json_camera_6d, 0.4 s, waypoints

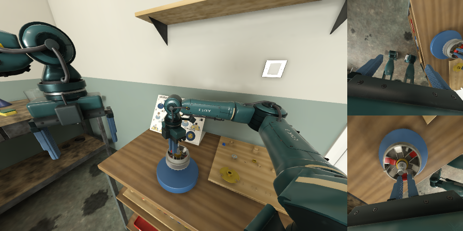R -3 148 508, -1 91 42, 55 36 -75, 13. L -214 71 287, 0 91 42, 87 -21 45, 110. Base. Head -30 25. Camera 517, 0 -91 -42
{"right": {"position": [-0.003, 0.148, 0.508], "rotation": [0.833, -0.224, 0.506, 0.553, 0.357, -0.753], "gripper": 0.013}, "left": {"position": [-0.214, 0.071, 0.287], "rotation": [-0.500, -0.365, 0.785, 0.866, -0.211, 0.454], "gripper": 0.110}, "base": [0.000, 0.000, 0.000], "head": [-0.524, 0.435]}

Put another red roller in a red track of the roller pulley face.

{"right": {"position": [-0.003, 0.154, 0.514], "rotation": [0.833, -0.224, 0.506, 0.553, 0.356, -0.753], "gripper": 0.007}, "left": {"position": [-0.214, 0.071, 0.288], "rotation": [-0.500, -0.365, 0.785, 0.866, -0.211, 0.454], "gripper": 0.110}, "base": [0.000, 0.000, 0.000], "head": [-0.523, 0.435]}
